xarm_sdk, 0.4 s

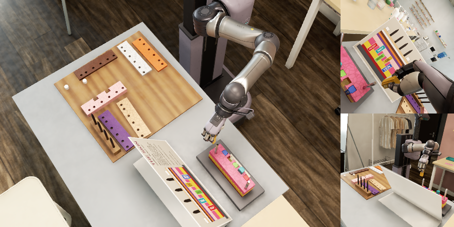R 479 -439 243, 1 -2 -100, 20 -98 2, 13, tips 13 28 104, 18 53 105, 3 53 105, -10 48 102. Base. Camera 865 -874 1576, -37 24 -90, 58 81 -2
arm.set_servo_cartesian([478.6, -438.6, 243.4, 178.7, -0.4, 11.5])
arm.set_gripper_position(133)
arm.move_thumb(12.9, 27.6, 103.9)
arm.move_index(17.9, 52.9, 105.2)
arm.move_middle(3.3, 52.8, 105.2)
arm.move_ring(-10.3, 48.0, 102.2)
base.move(0.0, 0.0, 0.0)

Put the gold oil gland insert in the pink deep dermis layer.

arm.set_servo_cartesian([544.5, -400.1, 203.0, 178.8, -0.4, 2.0])
arm.set_gripper_position(0)
arm.move_thumb(13.8, 38.1, 100.5)
arm.move_index(17.5, 46.5, 103.2)
arm.move_middle(3.4, 48.7, 103.8)
arm.move_ring(-10.3, 48.0, 102.3)
base.move(-0.1, 0.3, 0.0)
